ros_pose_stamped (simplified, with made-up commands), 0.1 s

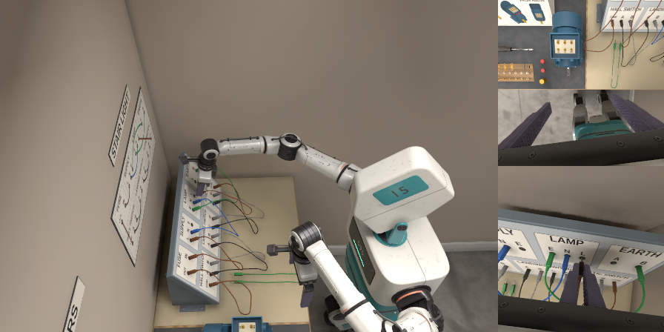R 632 -467 1032, 25 -3 -97, -14 -99 0, 10. L 365 75 1229, 0 0 -100, 0 -100 0, 128. Base. Camera 580 608 2427, -9 -64 -76, -99 17 -2
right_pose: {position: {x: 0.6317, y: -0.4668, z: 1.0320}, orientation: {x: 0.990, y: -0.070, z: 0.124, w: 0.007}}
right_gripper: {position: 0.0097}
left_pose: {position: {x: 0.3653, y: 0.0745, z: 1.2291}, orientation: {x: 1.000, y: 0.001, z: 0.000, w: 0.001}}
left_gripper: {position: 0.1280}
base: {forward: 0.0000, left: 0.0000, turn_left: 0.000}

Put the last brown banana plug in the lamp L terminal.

right_pose: {position: {x: 0.6431, y: -0.4682, z: 1.0245}, orientation: {x: 0.989, y: -0.070, z: 0.131, w: 0.008}}
right_gripper: {position: 0.0000}
left_pose: {position: {x: 0.3654, y: 0.0744, z: 1.2290}, orientation: {x: 1.000, y: 0.001, z: 0.000, w: 0.000}}
